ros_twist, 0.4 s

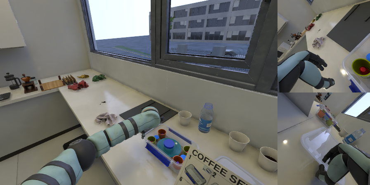R 541 -313 757, 9 11 -99, 64 75 14, 2, tips 15 28 89, 15 48 91, 5 36 59. L 648 259 882, 2 1 -100, -46 -89 -2, 34, tips 13 -16 105, 18 -63 106, 3 -62 105. Base. Camera 154 34 1393, 83 36 -43, 38 -92 -5

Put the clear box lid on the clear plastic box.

right_twist: {linear: {x: 0.013, y: 0.012, z: 0.114}, angular: {x: -0.01, y: 0.02, z: -0.02}}
right_gripper: {position: 0.000}
right_thumb: {thumb_x: 0.000, thumb_y: 0.005, thumb_z: -0.002}
right_index: {index_x: 0.000, index_y: -0.006, index_z: -0.003}
right_middle: {middle_x: 0.000, middle_y: 0.000, middle_z: -0.007}
left_twist: {linear: {x: 0.000, y: 0.000, z: 0.000}, angular: {x: 0.00, y: 0.00, z: 0.00}}
left_gripper: {position: 0.034}
left_thumb: {thumb_x: 0.000, thumb_y: 0.000, thumb_z: 0.000}
left_index: {index_x: 0.000, index_y: 0.000, index_z: 0.000}
left_middle: {middle_x: 0.000, middle_y: 0.000, middle_z: 0.000}
cmd_vel: {linear: {x: 0.000, y: 0.000}, angular: {z: 0.000}}
